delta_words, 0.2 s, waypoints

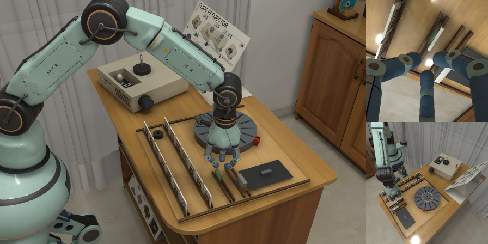R 116 815 859, 0 100 -1, 94 0 35, 18, tips 0 -17 146, 15 8 146, -15 9 146. Base. Camera 918, 0 61 79, 100 0 0

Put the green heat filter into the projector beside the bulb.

R down 3 away 3 open 1t500500500i500500500m500500500 B500500500
